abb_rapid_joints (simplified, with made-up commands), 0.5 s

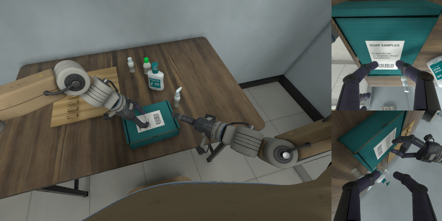R joints 38 54 -108 130 44 -32 2, 347 -131 150, 72 56 -42, -2 62 79, 27, tips 0 -22 146, 0 21 147. L joints 71 11 -88 78 -57 -8 -25, 406 -10 95, 4 -47 -88, 100 10 0, 37, tips 0 27 146, 0 -26 146. Torso joints 537. Base. Head -14 57. Camera 86 -19 632, 52 -13 -84, -25 -97 0
T_ROB_R: MoveAbsJ [38.4,53.7,-108.3,130.2,44.5,-31.6,2.0], v10, fine, tool0;
T_ROB_R: g_MoveTo 27.3;
T_ROB_R: Set_thumb [0.0,-22.4,145.9];
T_ROB_R: Set_index [0.0,21.5,146.7];
T_ROB_L: MoveAbsJ [71.3,11.2,-88.2,78.1,-57.2,-7.7,-24.7], v10, fine, tool0;
T_ROB_L: g_MoveTo 37.0;
T_ROB_L: Set_thumb [0.0,27.4,146.2];
T_ROB_L: Set_index [0.0,-26.2,146.3];
Set_torso [536.6];
Set_base [0.0,0.0,0.0];
Set_head [-14.2,57.3];

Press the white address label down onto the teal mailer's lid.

T_ROB_R: MoveAbsJ [38.6,55.0,-108.3,131.2,44.2,-31.1,2.0], v20, fine, tool0;
T_ROB_R: g_MoveTo 27.6;
T_ROB_R: Set_thumb [0.0,-22.0,146.1];
T_ROB_R: Set_index [0.0,21.6,146.7];
T_ROB_L: MoveAbsJ [69.6,8.8,-89.5,73.8,-54.9,-7.7,-27.1], v40, fine, tool0;
T_ROB_L: g_MoveTo 36.7;
T_ROB_L: Set_thumb [0.0,26.8,146.1];
T_ROB_L: Set_index [0.0,-26.7,147.1];
